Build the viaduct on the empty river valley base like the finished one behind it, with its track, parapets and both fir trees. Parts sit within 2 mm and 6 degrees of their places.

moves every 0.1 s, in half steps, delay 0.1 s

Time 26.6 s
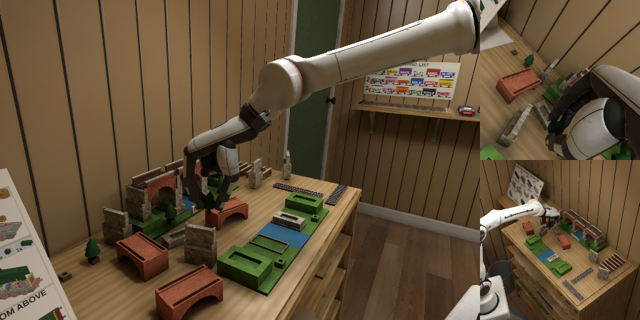C519 R487576400495600501405495531019t521545677i533584678m509585677r486561580l469559572e614488356

R613510548
R613508548
R612508546
R613508548
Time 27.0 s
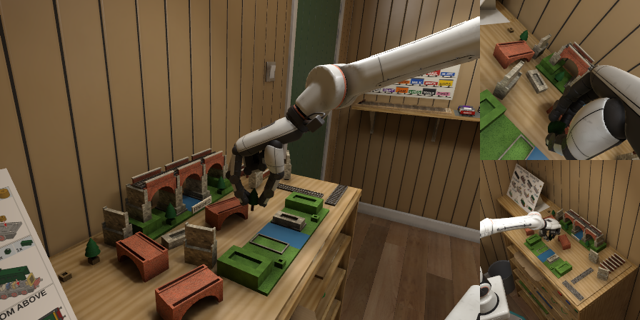C519 R512578410495600501405495531019t521545677i533584678m509585677r486561580l469559572e629486350

R613508548
R610510547
R610512547
R601516543m500498500
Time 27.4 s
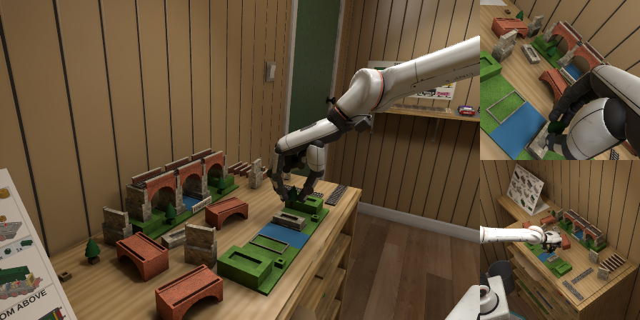C519 R537580420495600501405495531019t521545677i533584678m509585677r486561580l469559572e638487342

R583528535
R555538523
R524536514
R506526506
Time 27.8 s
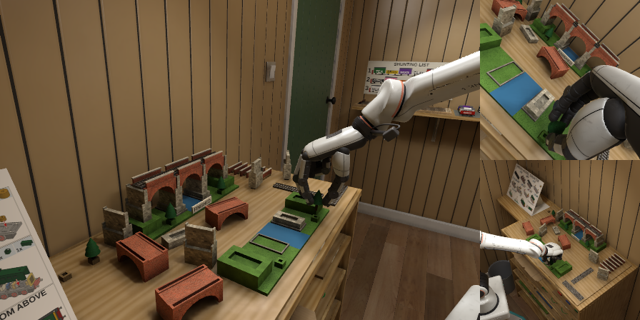C519 R552587427496600501405496531019t521545677i533584678m509585678r486561580l469559572e638487338

R501512502
hold
hold
R500498500
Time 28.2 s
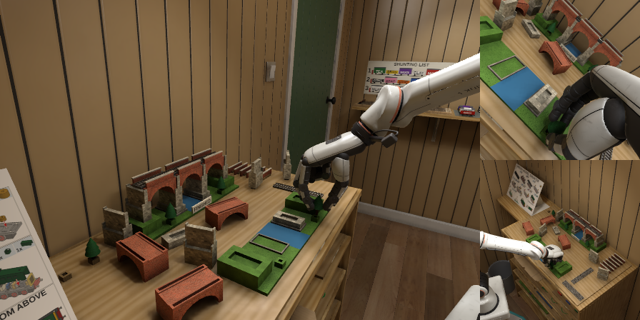C519 R552590427497600501405497531019t521545677i533584678m509585678r486561580l469559572e637487340

hold
hold
R498500501
hold
hold
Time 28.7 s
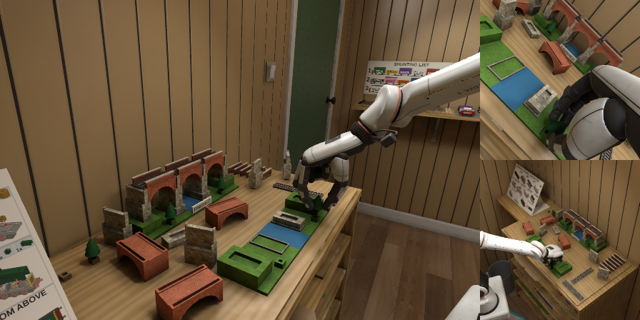C519 R552590427497600501405497531019t521545677i533584678m509585678r486561580l469559572e637487340

hold
R498500497502498496500
R497500495505498493500
R498500497
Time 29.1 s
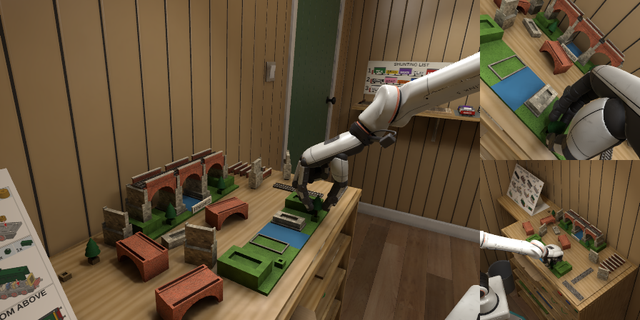C519 R552590427499600502405499530019t521545677i533584678m509585678r486561580l469559572e637487340

R499500498502500499500
R500504500
R502504499
R503506501
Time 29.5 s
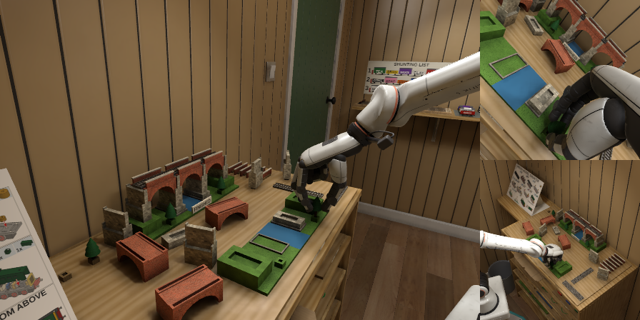C519 R551591426501600503405500530019t521545677i533584678m509585678r486561580l469559572e638487340

R501506502
R500508500
R502508499
R502508499
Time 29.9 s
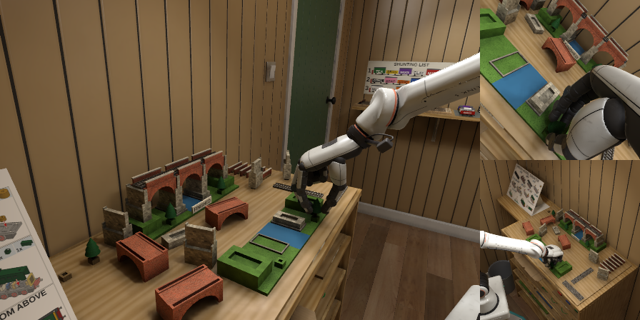C519 R551592427501600503405500530019t521545677i533584678m509585678r486561580l469559572e637487341

R502508499
hold
hold
hold
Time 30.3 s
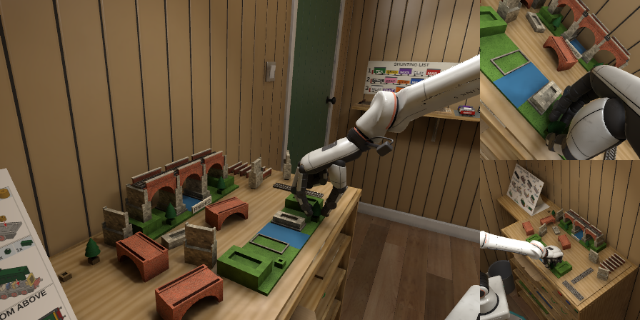C519 R551594426501600503405500530019t521545677i533584678m509585678r486561580l469559572e637487341

Rt501504499i500497499m500499500
Rt499500500i500499500m500499500
Rt500499500i500501500m500501500
Rt500498500i500502500m500502500
Rt500498500i500503500m500503500
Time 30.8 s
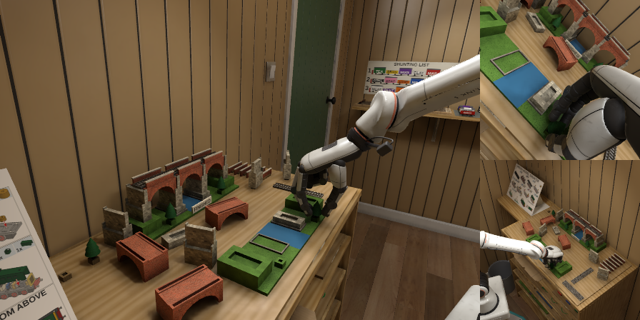C519 R551594427501600503405499530021t521543677i534585678m509586678r486561580l469559572e637487341

Rt500497500i500503500m500503500
Rt500494500i500508500m500507500r500497504l501498504
Rt500496500i500508500r500496505l500498504
Rm500505500r500497510l501497508
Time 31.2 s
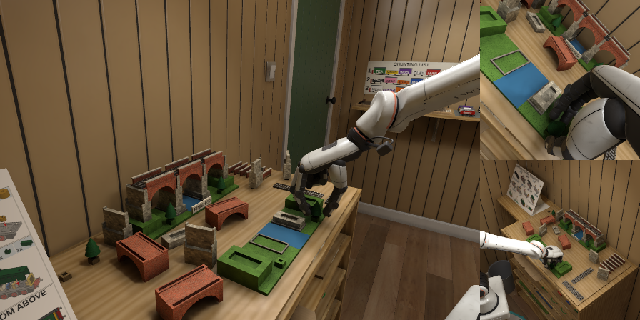C519 R551594427501600503405499530031t521539677i534591678m509592678r486559582l469558574e637487341

Rl500499505
Rr500499505
Rr500500503l500500502
R500492500r500500503l501500502
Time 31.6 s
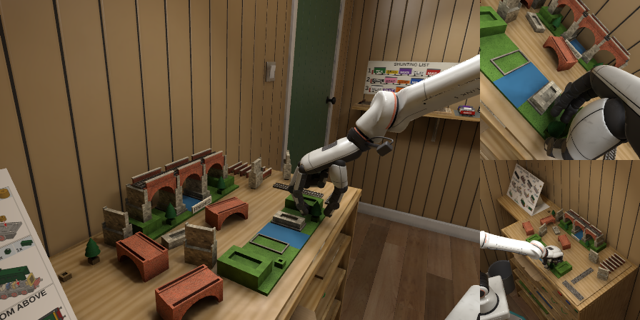C519 R551594427501600503405500530036t521538677i534595678m509595678r486557590l469557580e637487341

R500482500r500500503l501500502
R502466499l501500502
R502448499l500500502
R501442502l500499502
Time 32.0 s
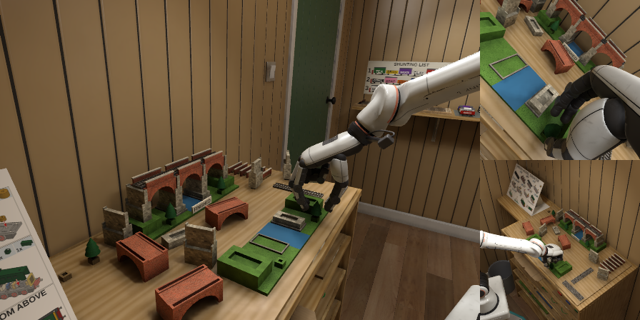C519 R551588426500600504405499530036t521538677i534595678m509595678r486557593l470556583e638487340

R501458502
R501476502
hold
hold
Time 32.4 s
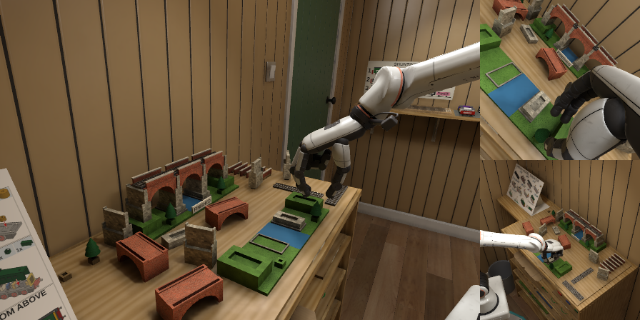C519 R551580427500600504405499530036t521538677i534595678m509595678r486557593l469555584e640487337

hold
hold
hold
R501498509t500506500i500495500m500495500
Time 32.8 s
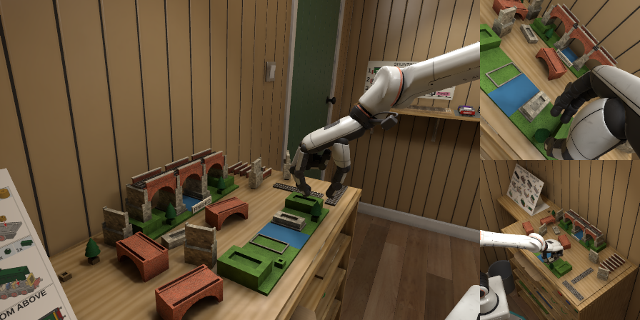C519 R551580427501600503405500530036t521538677i534595678m509595678r486557593l469555584e640487337

R500496523500498500500
R498492548i500495500m500495500
R496490569501496502500t501503499m500498499
R496488588499494503500t500501500m500499500
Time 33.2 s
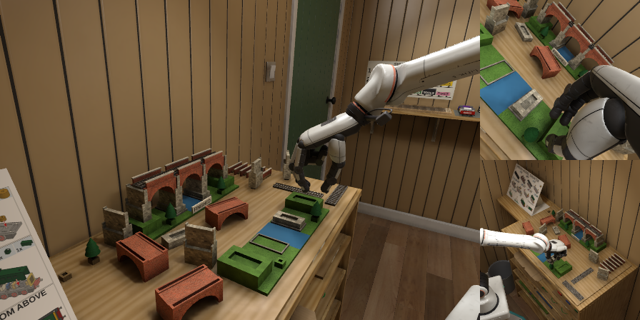C519 R551579434500600503404499529026t521543677i534590678m509590678r486557593l469555584e636487341

R495484602499494503500
R494484612499494503500
R494484610501494502500
R494484612501494502500
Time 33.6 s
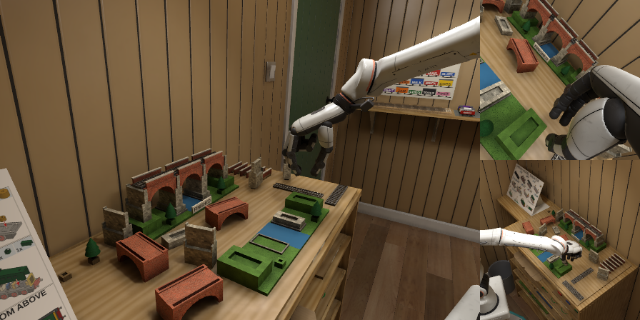C519 R549576457499600502403498524024t521544677i534590678m509589678r486557593l469555584e627487359

R493482611502494503500
R494484610500494504500
R496482609499494503500
R495484607501494502500
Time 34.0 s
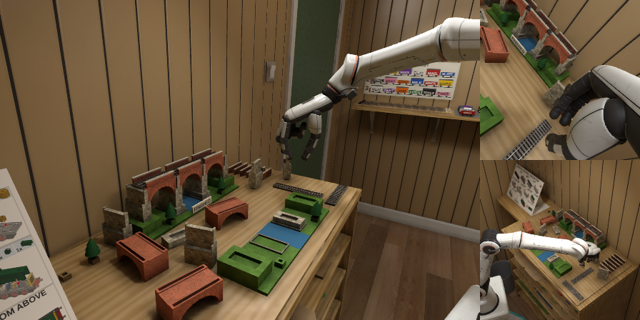C519 R548573481497600501402497519024t521544677i534590678m509589678r486557593l469555584e620493381

R493484603502494503500
R494490589502496503500
R497496574502496503500
R497506543
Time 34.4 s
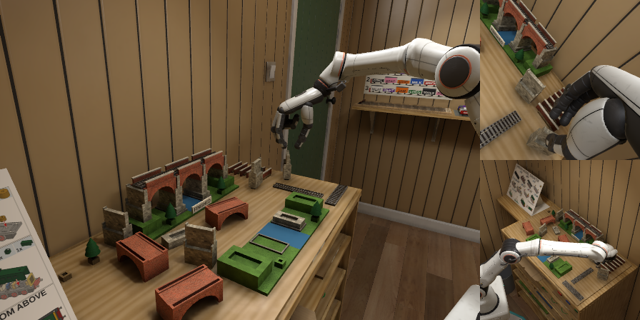C519 R546570503496600500401496514024t521544677i534590678m509589678r486557593l469555584e614507403

R498516513
R499510498
R500502496
hold
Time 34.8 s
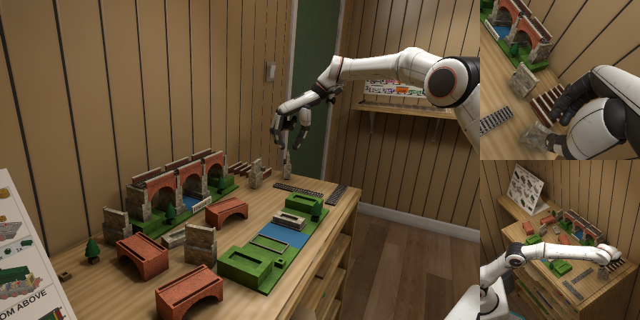C519 R546573507495600501401495513024t521544677i534590678m509589678r486557593l469555584e613512409

hold
hold
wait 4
R502508496
R502520496499498498500
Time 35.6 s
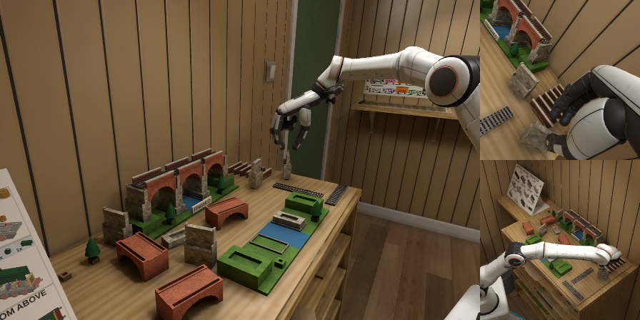C519 R546573507495600501401495514024t521544677i534590678m509589678r486557593l469555584e613512408

R501532497
R499538498
R501530497
R502516499
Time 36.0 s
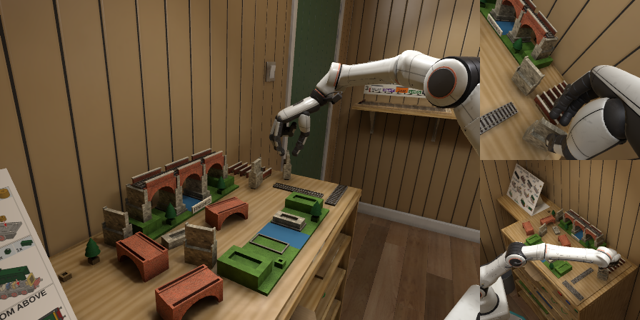C519 R546580506496600500401496513024t521544677i534590678m509589678r486557593l469555584e613512409

hold
R501500497
hold
hold
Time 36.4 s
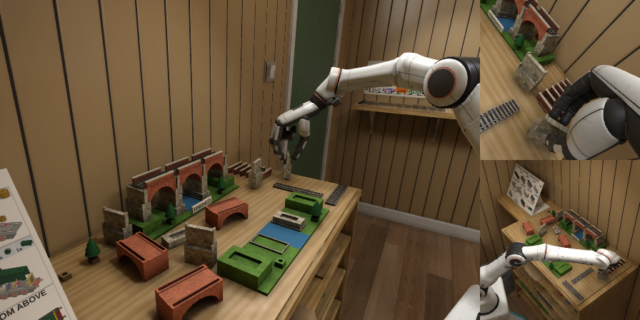C519 R546582506496600500401496513024t521544677i534590678m509589678r486557593l469555584e613513409

Rt500503500i500497500m500497500
Rt500505500i500495500m500495500
Rt500505500i500495500m500495500
Rt500505500i500494500m500495500
Rt500505500i500495500m500495500
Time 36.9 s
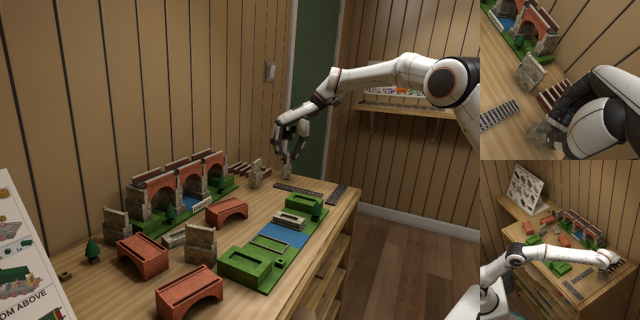C519 R546582506496600500401496513015t521549677i534585678m509584678r486557593l469555584e613512409

Rt500505500i500494500m500495500
Rt500505500i500494500m500495500
Rt500502499i499499499m500499499
Rt501507497i499498498m500498498r500500499l501500499
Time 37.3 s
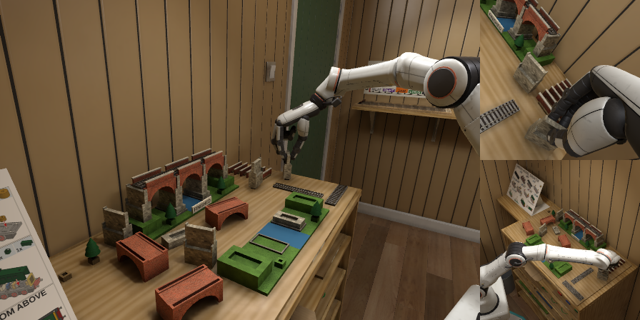C519 R546582506496600500401496513007t521552678i534579679m509580679r486557593l469555584e613512409

Rt501512496i499496498m500496497r500500496l501501496
R502496499t501513496i499494498m500494497
R502486499r500500496l501501496
R500474496500496500500r500500496l501501497
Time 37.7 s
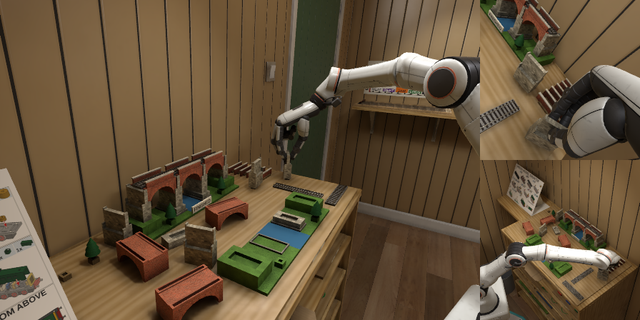C519 R546582506496600500401496513006t521553676i534580678m509580678r486557590l470556581e613513409

R497460479501486497500r500500496l501501497
R494454457500476496500r500501496l500501497
R486460425498468497500r500501496l500501497
R483476399497464495500
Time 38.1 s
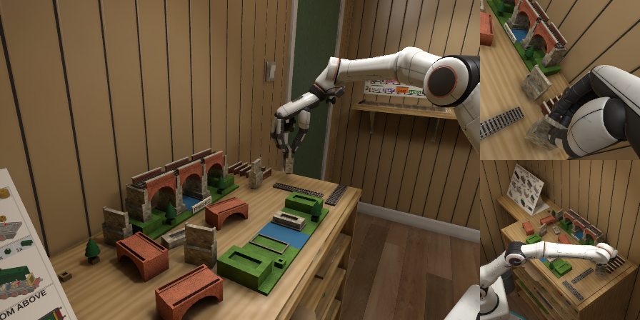C519 R545574500497600500400497500006t521553676i534580678m509580678r486557585l470558577e613512408

R479484385496462493500r499501496l500501497
R477486381496460493500
R479488380496460493500
R481486379496462493500r500502498l500501498
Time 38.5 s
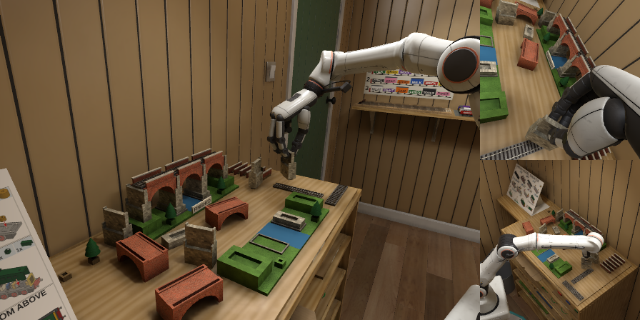C519 R540571476502600500404502471006t521553676i534580678m509580678r486558581l469559574e611504397

R480486382497462495500
R479486380499462494500
R479486380498462492500r499502499
R482486381498462492500
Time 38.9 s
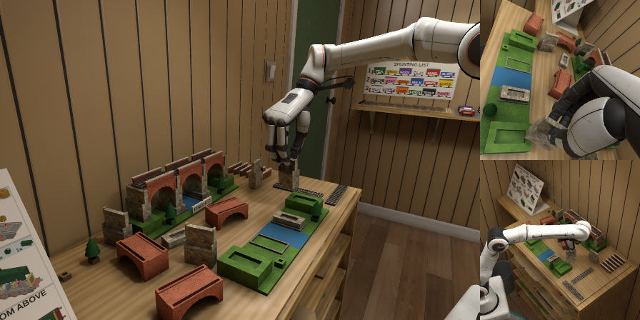C519 R536569450506600502417506445006t521553676i534580678m509580678r486560580l469560572e611497385

R482488381499462494500
R481492384499462494500
R486508409499464494500
R492526438499470494500
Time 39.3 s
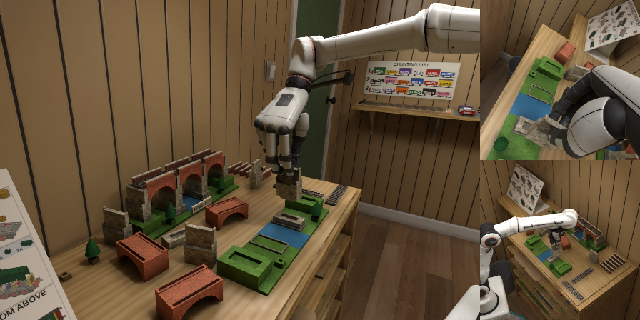C519 R532567426510599506436511424006t521553676i534580678m509580678r485561579l469560572e610493374

R497532467498482497500
R500526488497492499500
R503514498
hold
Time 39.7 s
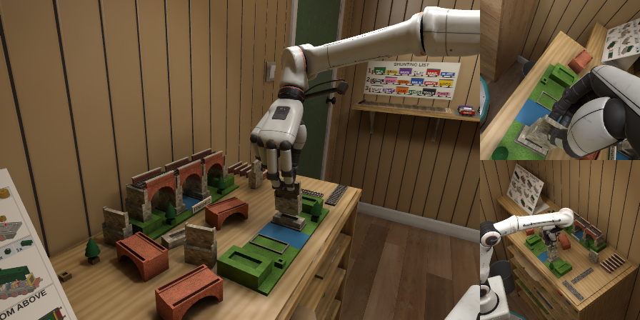C519 R531573420511599507446512417006t521553676i534580678m509580678r485561579l469560572e609493372

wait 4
R503498501
hold
hold
hold
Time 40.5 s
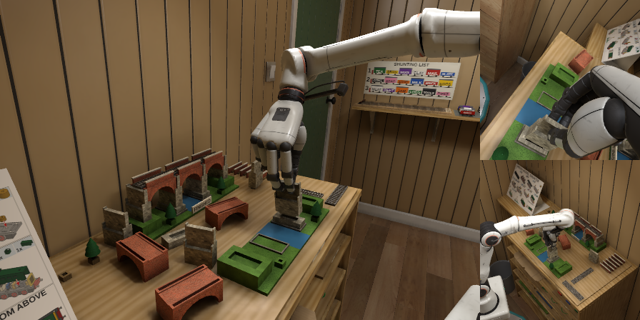C519 R531574420511599506446512417006t521553676i534580678m509580678r485561579l469560572e608493373

R503502498501500497500
R503508498500500496500
R502510499
R502508499
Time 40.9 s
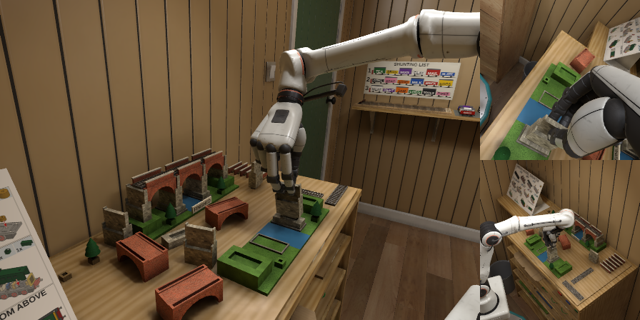C519 R531575420513599506446513417006t521553676i534580678m509580678r485561579l469560572e608493373

R499504498
hold
R505498504495500507500
R515500510490500515500
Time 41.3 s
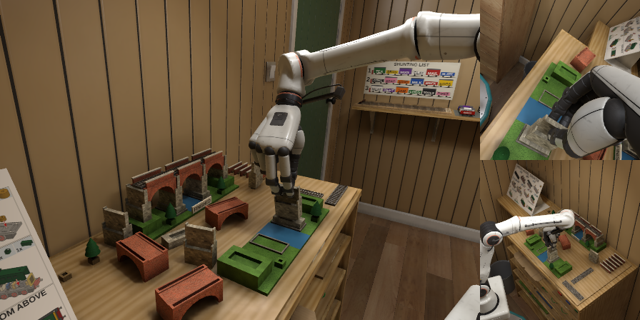C519 R530576420513599506446512417006t521553676i534580678m509580678r485561579l469560572e607494374

R521502513487502517500
R520504511488502516500
R515506505493500511500
R508504502
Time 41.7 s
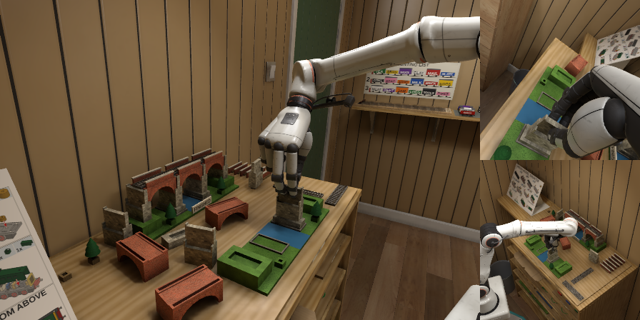C519 R533577422501600497445498417006t521553676i534580678m509580678r485561579l469560572e610493375

R504502500
R503498501500500500500
hold
hold
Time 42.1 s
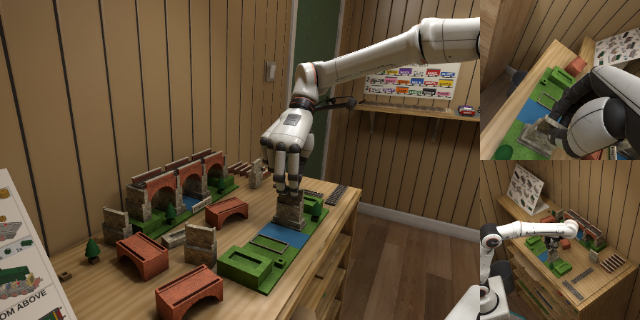C519 R534578422500600496445497417005t521553676i534580678m509580677r485561579l469560572e610493376

R503500498t501509498i499496499m499496499
Rt500503499i500499499m500499499
Rt500499500i500501500m500501500
Rt500499500i500501500m500501500
Rt500498500i500502500m500502500
Rt500498500i500503500m500503500
Rt500495500i500505500m500505500r500499502l500499502
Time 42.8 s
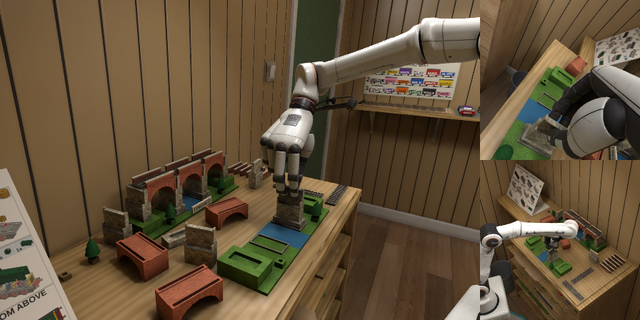C519 R534578422500600496445497417009t521551677i534581678m509582678r485561579l469560572e610493376

Rl501496504
Ri500503500r500497509l500498506
Rm500501500r500498506l501498508
R502496499r501497506l501499507
